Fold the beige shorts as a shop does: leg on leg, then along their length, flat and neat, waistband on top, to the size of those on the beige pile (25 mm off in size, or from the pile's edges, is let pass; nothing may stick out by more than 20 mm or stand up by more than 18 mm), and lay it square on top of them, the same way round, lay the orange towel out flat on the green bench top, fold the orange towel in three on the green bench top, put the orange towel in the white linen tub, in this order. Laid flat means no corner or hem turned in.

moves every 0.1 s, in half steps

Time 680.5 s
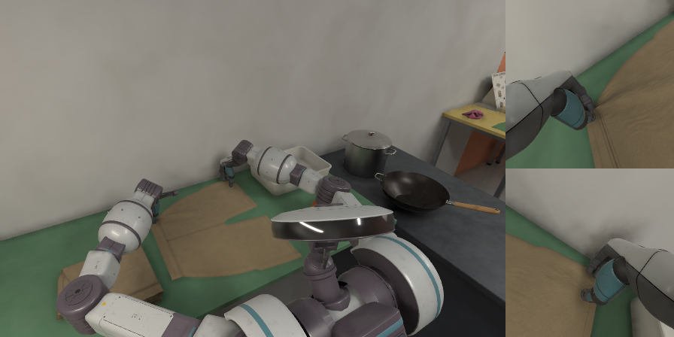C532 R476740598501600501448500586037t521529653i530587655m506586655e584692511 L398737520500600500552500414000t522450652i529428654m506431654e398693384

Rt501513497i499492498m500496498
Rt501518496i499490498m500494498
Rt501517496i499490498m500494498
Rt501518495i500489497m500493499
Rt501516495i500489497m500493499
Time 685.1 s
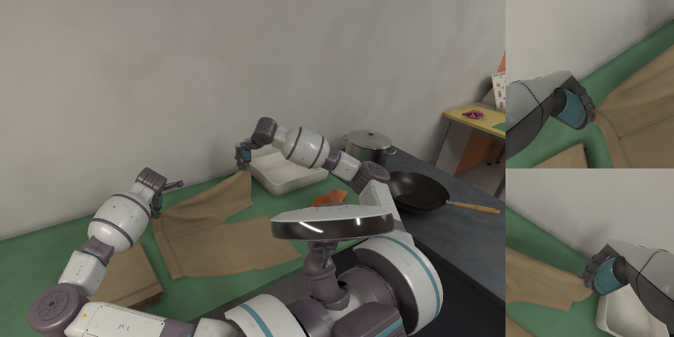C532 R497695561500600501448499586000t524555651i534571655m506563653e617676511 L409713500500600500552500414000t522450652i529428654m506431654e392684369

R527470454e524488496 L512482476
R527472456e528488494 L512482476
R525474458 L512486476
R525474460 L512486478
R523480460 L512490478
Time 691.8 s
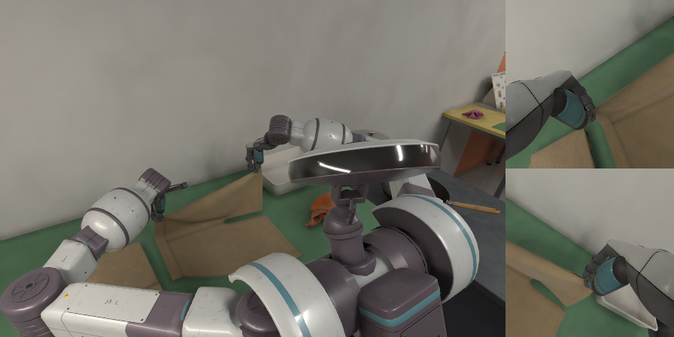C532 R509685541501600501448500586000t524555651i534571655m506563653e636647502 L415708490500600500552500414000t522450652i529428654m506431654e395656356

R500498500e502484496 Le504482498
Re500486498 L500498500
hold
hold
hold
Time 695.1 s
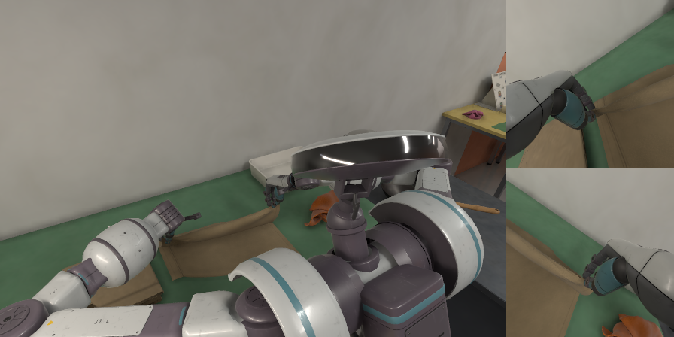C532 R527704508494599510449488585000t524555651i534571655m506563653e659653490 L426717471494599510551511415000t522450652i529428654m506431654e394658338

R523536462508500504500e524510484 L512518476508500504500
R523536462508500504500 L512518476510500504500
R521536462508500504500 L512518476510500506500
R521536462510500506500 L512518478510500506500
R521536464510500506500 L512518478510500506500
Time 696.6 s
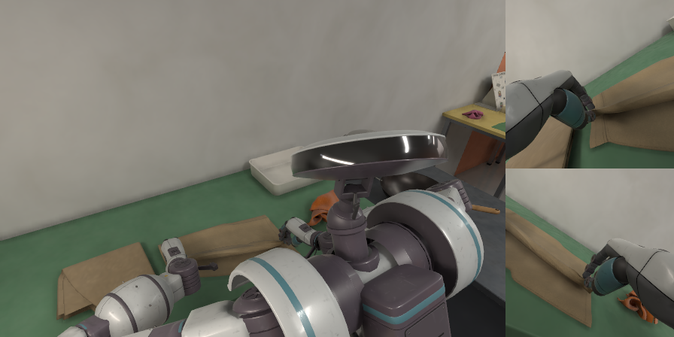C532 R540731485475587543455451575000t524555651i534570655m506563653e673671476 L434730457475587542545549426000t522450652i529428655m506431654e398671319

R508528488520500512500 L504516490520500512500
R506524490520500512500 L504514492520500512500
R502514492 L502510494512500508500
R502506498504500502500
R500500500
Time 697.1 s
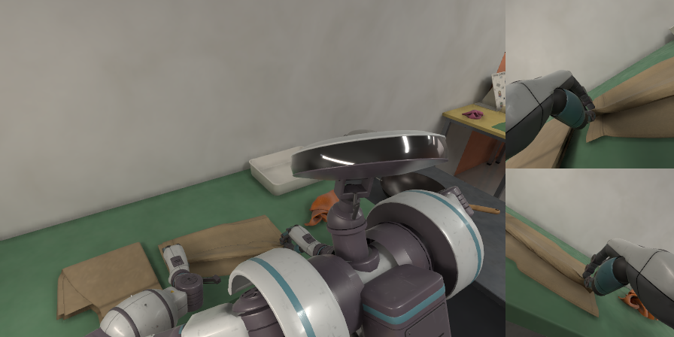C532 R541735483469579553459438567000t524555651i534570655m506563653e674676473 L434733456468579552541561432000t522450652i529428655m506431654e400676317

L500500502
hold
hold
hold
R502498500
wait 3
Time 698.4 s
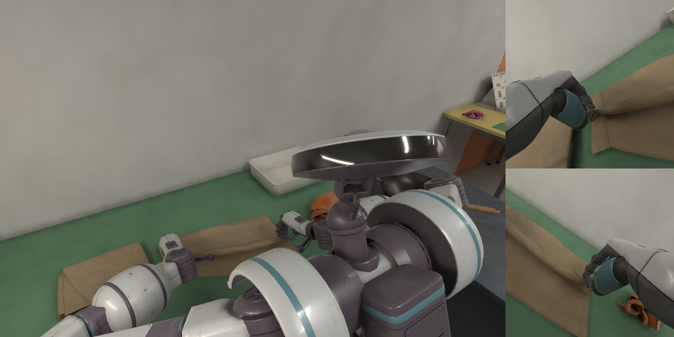C532 R538729489480591535453459578000t524555651i534570655m506563653e671668478 L432730460479591535547541422000t522450652i529428655m506431654e397668323

R471450552468500479500e469450540 L484472530466500479500t503472488
R469448554470500482500e465456537 L481474532470500482500
R469446556474500484500i495478491e463460535 L481472532474500486500
R469444556484500490500e466468529 L483472532484500492500
R469444556 L484472530494500496500i501522491
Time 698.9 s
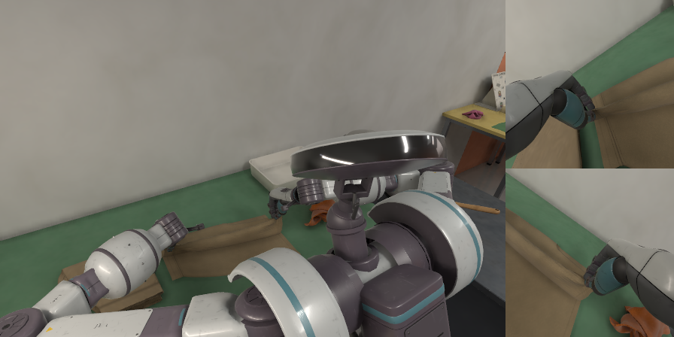C532 R529714504494599512449486585000t524557651i530567654m505563653e662657488 L428723468493599512551514415000t522450652i529428655m506431654e394660335

R469444556 L482472530
R469446558i499480491m501493496 L482474530
R469448558 L481474532i497522491m500510495
R469450558e474478518 L483476532
R471452556 L484478530
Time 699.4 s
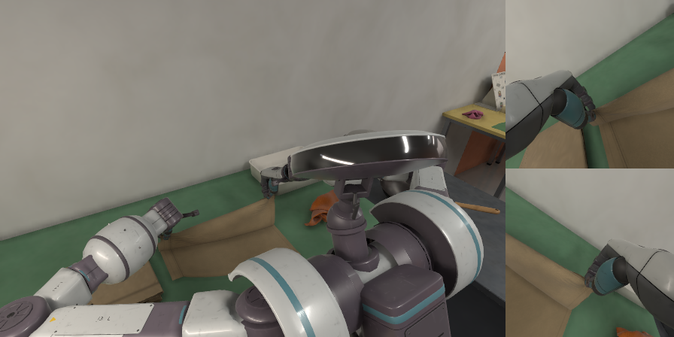C532 R522701518494599512449486585000t523557651i527569655m505563653e655652492 L424716475493599511551513415000t523450652i530429655m505431654e394658340

R471454552 L486480526t503471487
R475460546 L486480524t503471487
R477462542 L486480524
R479466540 L488484522
R483474532 L492488516
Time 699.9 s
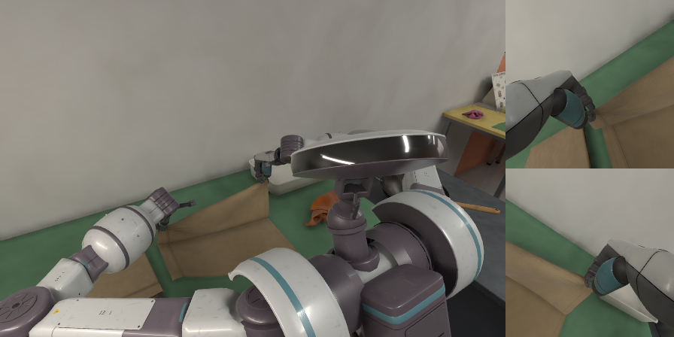C532 R515690531494599512449486585000t523557651i527569655m505563653e648649496 L420711482493599512551513415000t522450652i529429655m505431654e395657345

R496490510e498492502 L496496504e496492500
R508504488e514496496 L502502492
R516512474e520502492 L508504484502500502500
R516516470502500502500e520506490 L510506482
R516520470e522508490 L510512482502500502500
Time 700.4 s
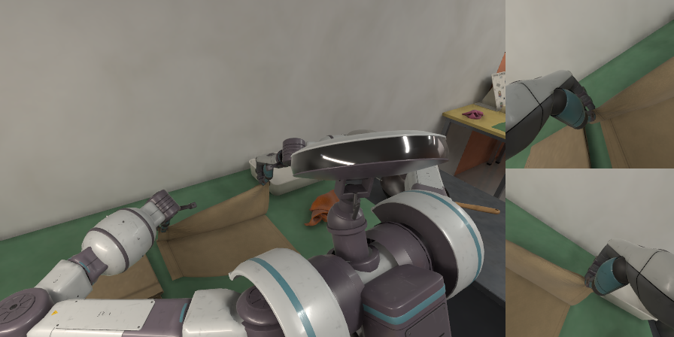C532 R517692527493599513449485585000t523557651i527569655m505563653e650649495 L421712480492599513551515415000t522450652i529429655m505431654e394656343

R518524470502500502500e524508488 L510512482
R521528468504500502500 L510514480504500502500
R521528466504500502500 L512514480
R523530462504500502500 L512516478504500502500
R521534462504500502500 L512516478506498502500
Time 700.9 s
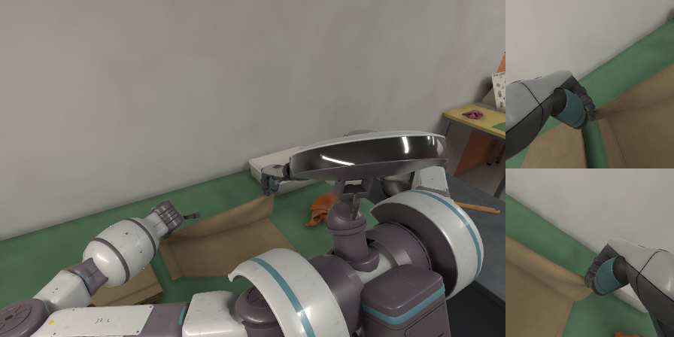C532 R522699518491598517450481584000t523557651i527569655m505563653e656652492 L424716475490598516551519416000t522450652i529429655m505431654e394659339

R521536462506500504500 L512518478506500504500
R523536462506500504500 L512518478506500504500
R525538462508500504500 L512518478508500504500
R523540462508500504500e528514482 L514520476508500504500
R523542462508500506500e524516480 L514520476510500506500
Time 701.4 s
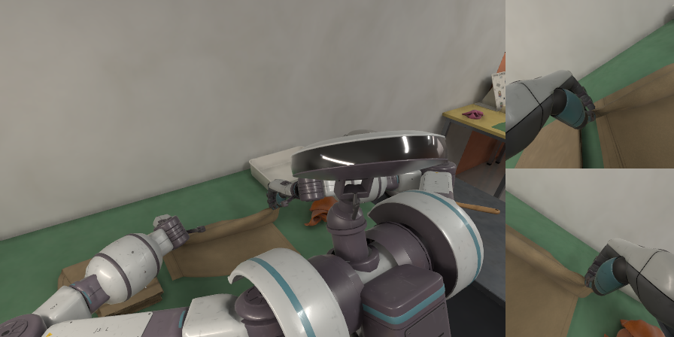C532 R528709508487596523450473583000t523557651i527569655m505563653e663657487 L427721469486596523550527417000t522450652i529429655m505431654e395662333

R521540462510500506500e522516482 L512520478510500506500
R523542462512500506500 L512522478510500506500
R521540464512500506500 L510520480512500508500
R521544466512500506500 L512522478512500508500
R519542468514500508500 L510522480514500508500e506514482
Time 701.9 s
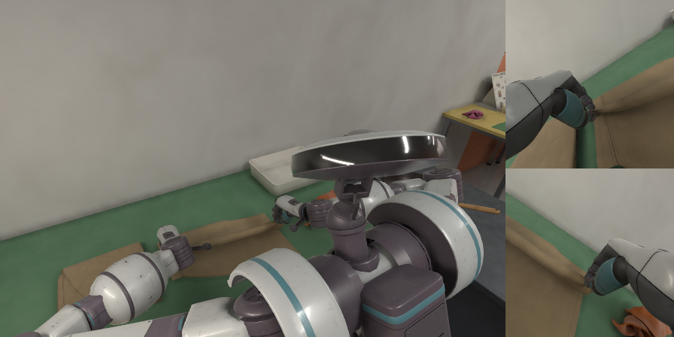C532 R533719500482593532452463579000t523557651i527569655m505563653e669662482 L430725464481593532548537420000t522450652i529428655m505431654e396667326

R519540468514500508500 L510522480514498508500
R518538470514500510500 L510520480516500510500i500523490
R516538472516500510500 L510520482516500510500
R516538474518500510500 L508520484518500510500
R514536478518502510500e504528486 L508520486518500510500
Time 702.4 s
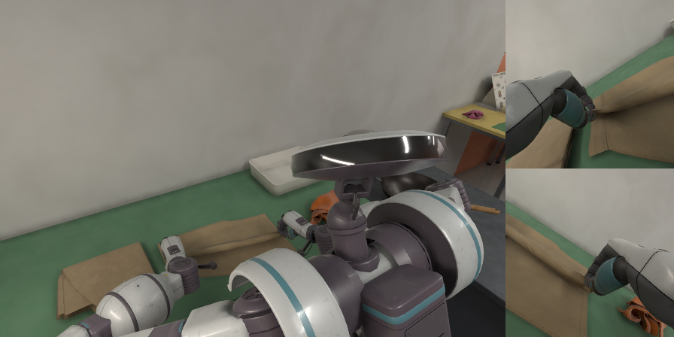C532 R537730492473584546456446572000t523556651i527569655m506563653e673670476 L432730460472584546544554428000t522450652i529428655m505431654e398672321

R512534480518502512500 L508518486520500512500
R508532484520500512500 L506518490520500512500
R508528486520500510500 L504516490520500512500
R504516492512500506500 L502510494
R502506498
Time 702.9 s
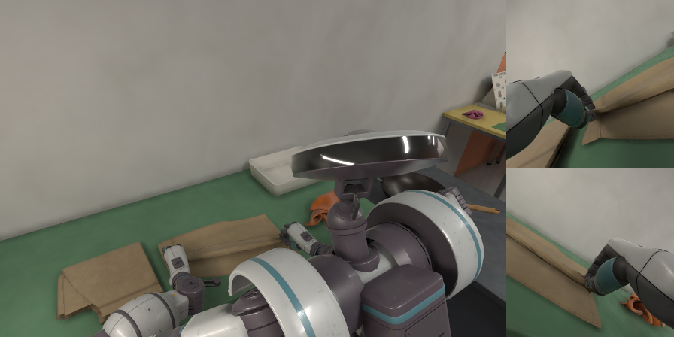C532 R539735489466574558462433564000t523556651i527569655m506563653e673677473 L434733458466575557538567436000t522449652i529428655m505431654e401678318

hold
R500500500500500500500
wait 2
R502500500t501516493i502483493m501497498 L500498500t502480492i500518493m501507497
R502500498t499500499i502494497m500503500 Lt500494498i501508497m501501499
Rt498489503i502501500m500508502 Lt499505501i501501499m501498500
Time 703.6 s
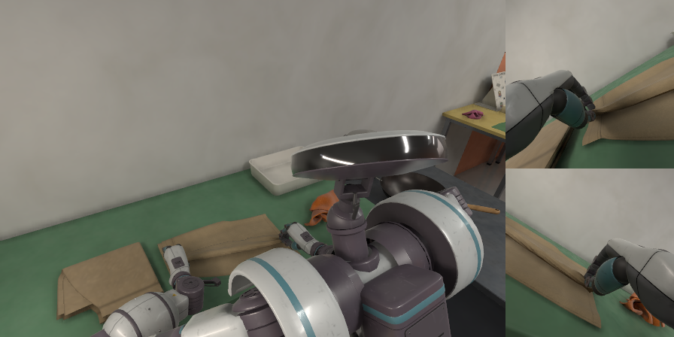C532 R539736489466574558461433564000t524556651i529569655m506564653e673677473 L434733458466575557538567436000t523450652i530428655m506431654e401678318

Rt498487503i501503500m500508502 Lt499506501i500500499m500497500
Rt498487503m500507502 Lt499506501
Rt500495501m500503501 Lt499505500i500499500m500498500
R500498500t500496500i500504500m500504500 L502498498t499505500i500497500m500497500
Rt500500499i500501500m500501500 Lt500502500m500498500
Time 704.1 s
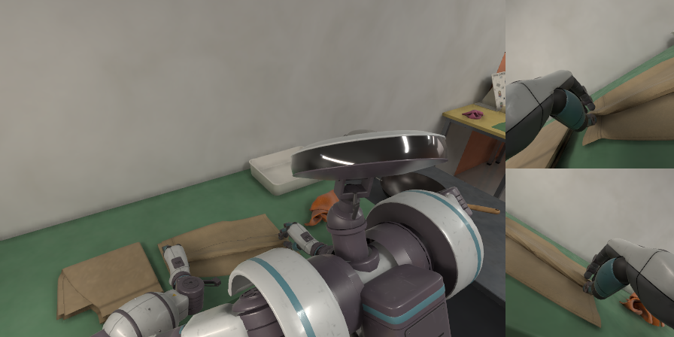C532 R539736489466574558461433564009t521543654i530572655m506573655e673677473 L434733458466575557538567436011t521458653i530428654m506427654e401678318

R502496498t500497500i500504500m500503500 L502498498t500503500i500495500m500496500
R502496498t500499500i500501500m500501500 L502498496t500501500i500497500m500498500
R502496496498500500500t500496500i500504500m500504500 L502496496t500504500i500495500m500495500
R502496496496500498500t500499500i500501500m500501500 L502496496t500502500i500498500m500498500
R504494496496500496500t500496500i500504500m500504500 L502494494t500505500i500496500m500495500
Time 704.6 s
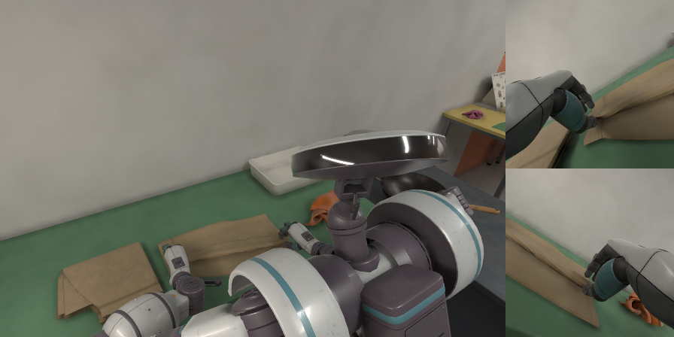C532 R540735488466575557461434564016t521540653i530576655m506576655e674676473 L434732457466575557538567436019t521462653i530422654m506422654e401678317

R504494498494500496500t500499500i500501500m500501500 L504494492t501502500i500498500m500498500
R504492498494500498500t500495500i500504500m500504500 L506494492t501505500i500495500m500495500e498494500
R504492500494500496500t500499500i500501500m500501500 L506494492t500502500i500498500m500499500e496492500
R504492504488498492500t500496500i500504500m500504500 L504490490496500498500t500505500i500495500m500496500
R504488506482494488500t500499500i500501500m500501500 L504488488490500494500t500502500i500498500m500498500
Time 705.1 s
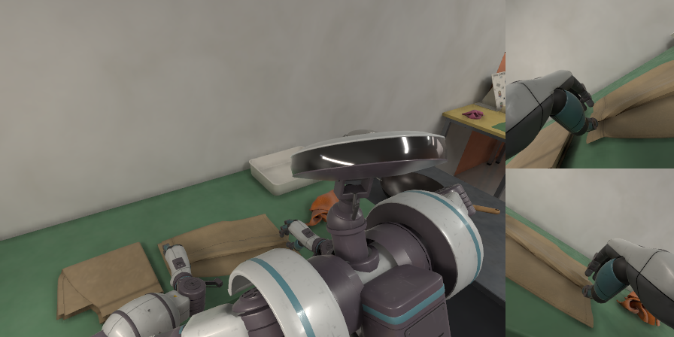C532 R541733488469579553459439568023t521536653i530580655m506580655e675673473 L435731455466575557538566436028t521467653i530418654m506418654e400676316

R504484506480492486500t500496500i500504500m500504500 L506482486486500492500t500505500i500495500m500495500
R506482508480492486500t501499500i500501500m500501500 L508480482484500492500t500501500i500499500m500498500
R506480510480492486500t501496500i500504500m500504500e514450506 L506478480486500492500t500504500i500496500m500496500
R506478510478492486500t500499500i499501500m500501500 L506476482486500490500t500502500i500499500m500498500
R506478512478492486500t500496500i499504500m500504500 L504476484486500490500t500504500i500497500m500497500
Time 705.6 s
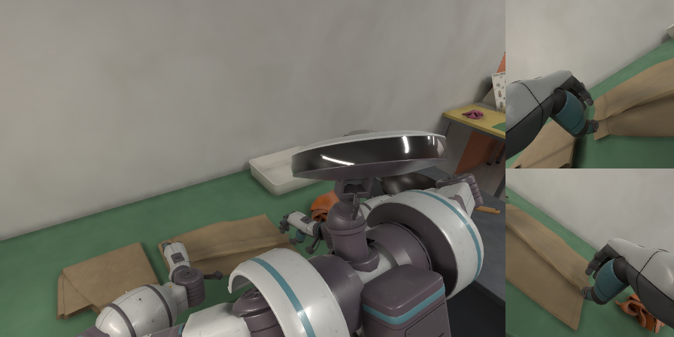C532 R542729490478591534447460574032t521532653i530584655m506584655e679661474 L437726450472584546543554428039t521471653i530412654m506412654e398670313

R506480512478492486500t500499500i500501500m500501500 L502476486486500492500t500502500
R506478514480492486500t500496500i500504500m500504500 L500476488486500492500t500503500i500497500m500498500
R506480512480492486500t500494500i500505500m500505500 L500476492484500492500
R506480512484490488500 L498476498482500490500
R506480514488488488500 L496476502480500488500m500499500
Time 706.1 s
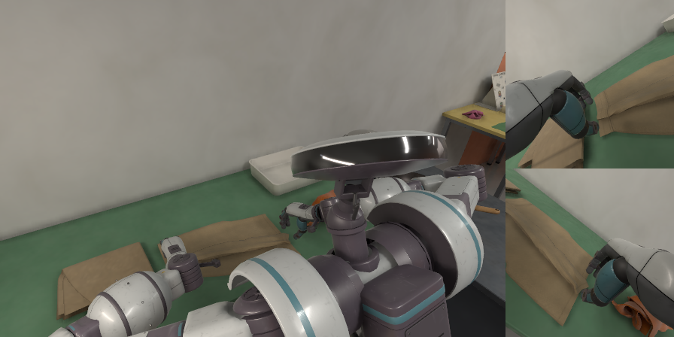C532 R544724492488598516437480575043t521526653i530590655m505590655e681653475 L438720447479592534547540422045t521475653i530409654m506410654e397663313

R506480514488486490500 L494476502480500488500
R504478516488486490500 L496474502480500488500
R504478516490486490500 L496474502478500488500e492470522
R504478518490486490500 L494472504478500488500
R504478518490486490500 L494472504478500488500
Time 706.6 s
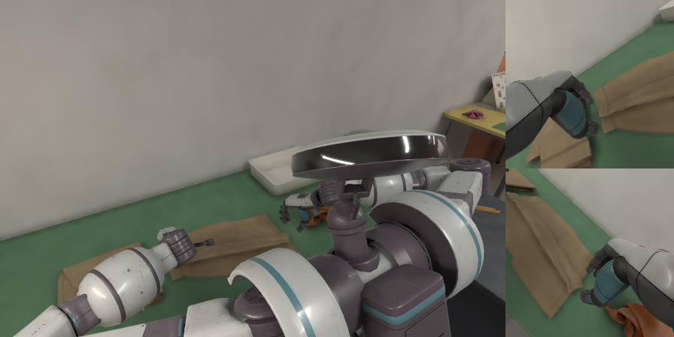C532 R546719495495600507428492569045t521525653i530591655m505591655e682647475 L437715447489598518550522416045t521475653i530409654m506409654e395656317

R504480518490486490500 L496476502480500488500
R502486510 L498484502
R500494504 L498494502496500498500
hold
R500500500500500500500
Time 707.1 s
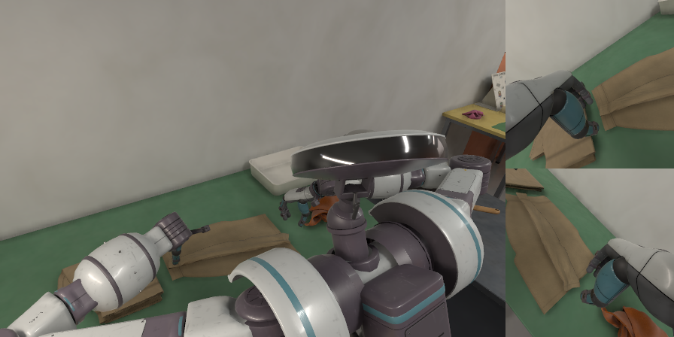C532 R546715498500600501422500563045t521525653i530591655m505591655e681646476 L437711447495600508551509415045t521475653i530409654m506409654e394654320

hold
R498502500498500500500i500501500m500501500 L500502502498500500500t500502500i500498500m500498500
R484500502494504496500t500498500i500503500m500502500 L496502512492500496500
R468500507490508490500t500499500i500501500m500501500 L492502526486500492500
R458500509488510488500t500496500i500503500m500503500 L487502534484500490500t501504500i500497500m500497500
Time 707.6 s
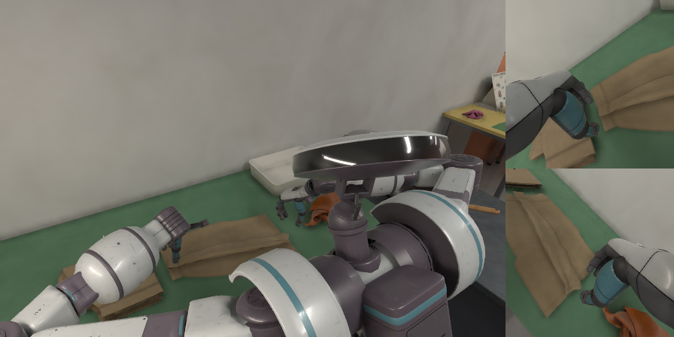C532 R543715498505600496425506566048t521524653i530592655m505592655e676647480 L436711450499600501552501414049t521477653i530407654m506407654e394654324

R458502511488510488500t500499500i500501500m500501500e435504547 L487504534482500488500t501502500i500498500m500498500
R462500509488510488500t500496500i500504500m500504500 L490504530482500488500t500505500i500495500m500495500
R464498505488510488500t500499500i500501500m500501500 L494504526482500490500t500501500i500499500m500499500e499494548
R466498505488510488500t500496500i500504500m500504500 L492504526484500492500t500504500i500496500m500496500
R468500507488510488500t501499500i500501500m500501499 L494506526484500490500t500501500i500499500m500499500
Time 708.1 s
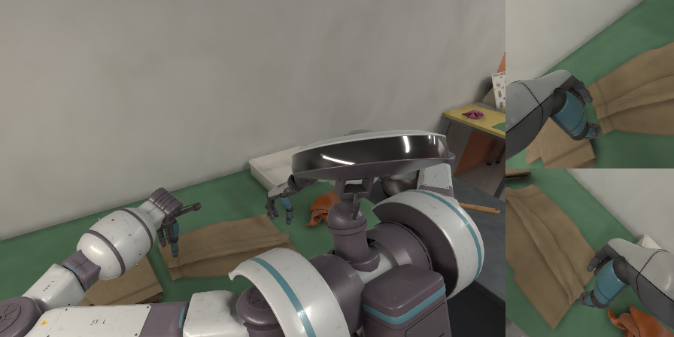C532 R534715500513598485432520570054t521521653i530595655m505595655e660648490 L434712456508599487551484415056t521480653i530404654m505403654e393654336

R472504506488510488500t501496500i500504500m500504499 L494510524482500490500t500505500i500495500m500496500
R474502506488508488500t500499500i500501500m500501500 L494510522482500490500t500501500i500499500m500499500
R478500504488508488500t500496500i500504500m500504500 L496510520482500490500t500505500i500496500m500496500
R480500504488510490500t500499500i500501500m500501500 L496510518484500490500t500501500i500499500m500499500
R482500504488510490500t500495500i500504500m500504500 L498510516484500490500t500505500i500496500m500496500
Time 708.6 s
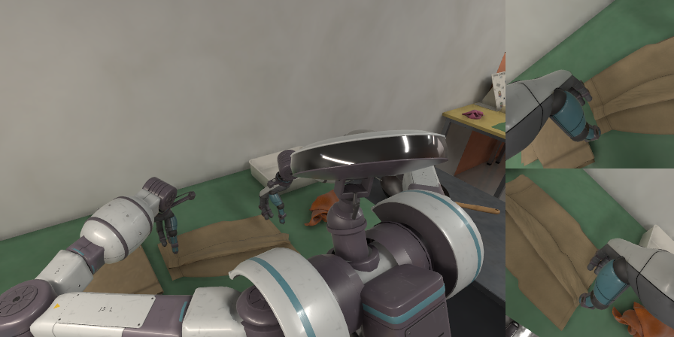C532 R528716501522594472441535573062t521517653i530600655m505600654e647649496 L433714461518594471548466419065t521485653i530399654m505399654e394655347

R486502502490510488500t500493500i500506500m500506500 L498512512484500492500t500507500i500494500m500493500
R490504502492508492500t500491500i500508500m500508500 L500514510488500494500i500493500
R492508500494506496500 L502516508492500496500
R494514500496504496500 L502516506496500498500
R494520498496504496500 L502518506496500498500
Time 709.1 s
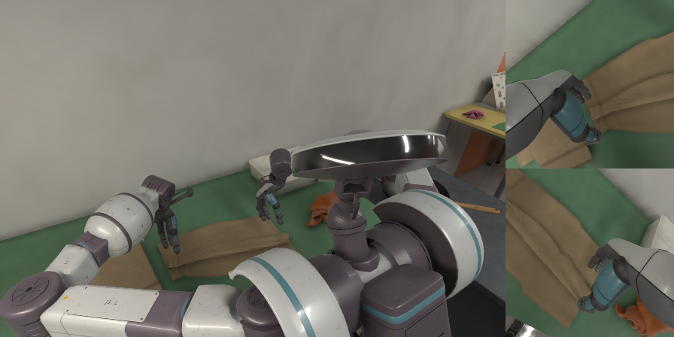C532 R525718501526589464449545574079t521508653i530607655m505608654e640650499 L433718463523589462546455423079t521491653i530392654m505392654e396657354

R492526498496504498500i500501500 L502524506
R494530500496506498500 L502526506496500498500e504506514
R496534500498506498500 L502528506496500498500e502502510
R496536500498504498500 L502526506496500498500e504508512
R496536500496504498500 L504530504496500498500e506514510
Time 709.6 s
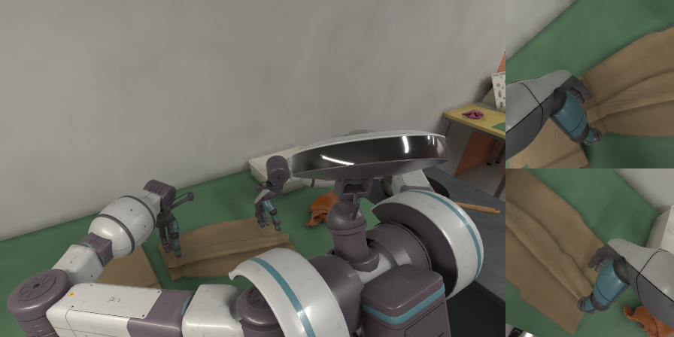C532 R524726500526588459454548574080t521508653i530608655m505608654e637654499 L434725465525587458545451425079t521492653i530392654m505392654e397659357

R498534500496504498500 L502528502e504512508
R500522502 L502518502498500498500
hold
hold
hold
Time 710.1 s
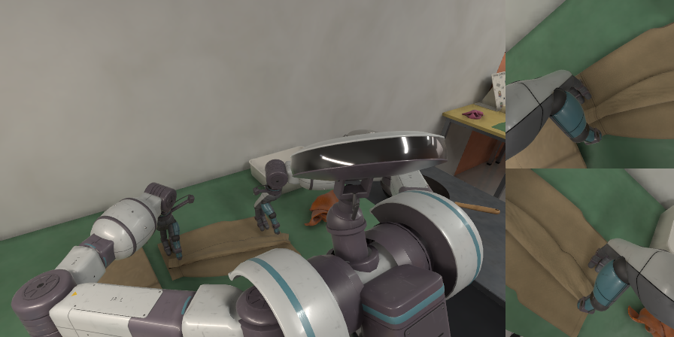C532 R524730500526587458455550574080t521508653i530608655m505608654e636656499 L434728465526586457545450426079t521492653i530392654m505392654e397660359

R502504496 L500502496
R502506492e502496500 L502506494
R502506490 L504506492
R504504488 L506504492
R504502488 L506504490
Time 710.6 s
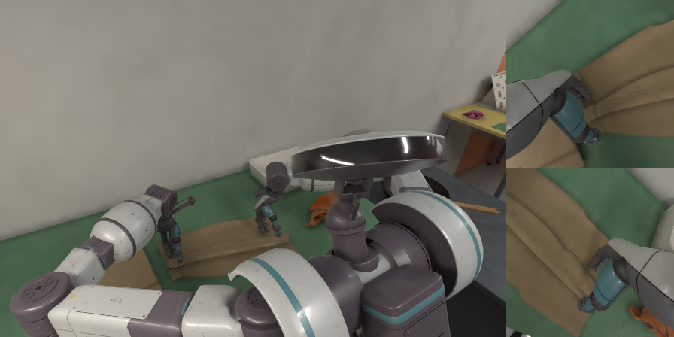C532 R524731498526587458455550574080t521508653i530608655m505608654e637656499 L435729463526586457545450426079t521492653i530392654m505392654e397661358

R504502486 L506502490
R504500484 L506502488
R506502482 L508500488
R506500482 L510500488
R508500480 L510500488
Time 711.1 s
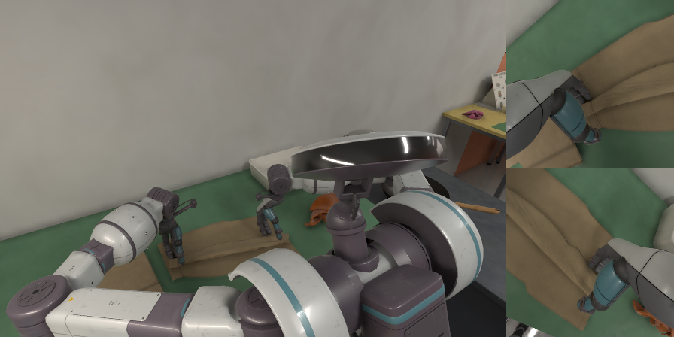C532 R526731494526587458455550574080t521508653i530608655m505608654e638657499 L437730460526587457545450426079t521492653i530392654m505392654e397661355

R508500478 L512500486
R508500476 L514500486
R508500476 L516500486
R508500476 L516500486
R506500476 L516500486
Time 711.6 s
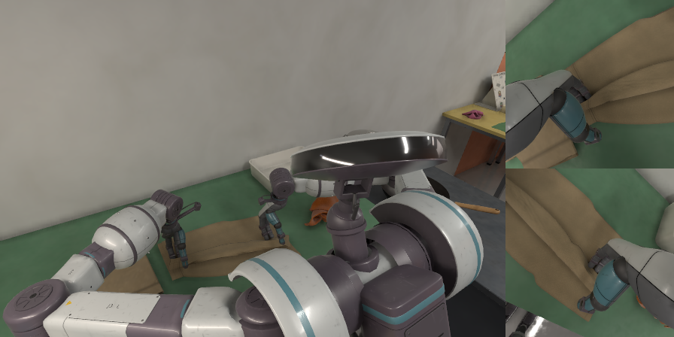C532 R528731487526587458455549574080t521508653i530608655m505608654e640657498 L441730457526587457545450426079t521492653i530392654m505392654e397661353

R504500474e502494500 L516500486
R504500476 L518498488
R502498476 L518498488
R502498474 L520498488500500500500
R500494474 L522496490
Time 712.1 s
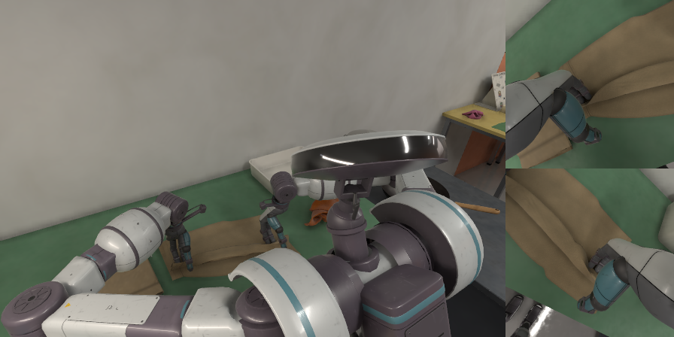C532 R529731481526587458455550574080t521508653i530608655m505608654e641657498 L446729453526587457545450426079t521492653i530392654m505392654e396662352

R498494474 L524494492
R496494474 L526494492
R496494472 L530494490
R496494472 L530494490e500494506
R496494472 L530494490
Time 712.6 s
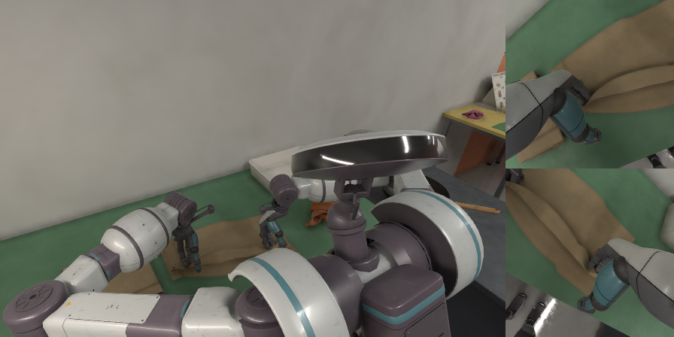C532 R528729474526587458455549574080t521508653i530608655m505608654e639657498 L454728451526587457545450426079t521492653i530392654m505392654e397662353

R494496472 L528494492
R494498472 L528496492
R496498472 L530498492
R498498472 L530500490
R498500472 L530500488
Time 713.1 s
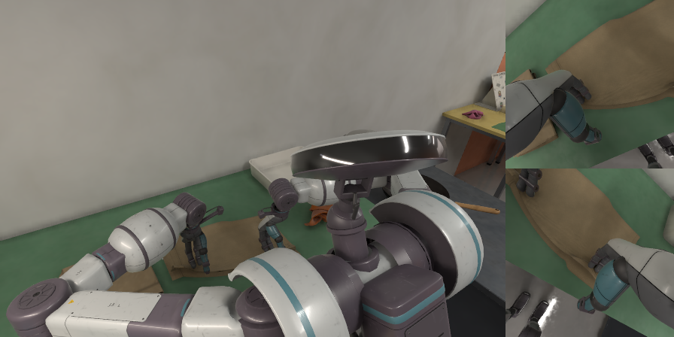C532 R527728467526587458455549574080t521508653i530608655m505608654e637659499 L460727449526587457545450426079t521492653i530392654m505392654e397662354

R496500472 L530500488
R496502470e486500504 L530500488
R496502470 L530502486
R496502470 L530502486
R498502470 L530502486
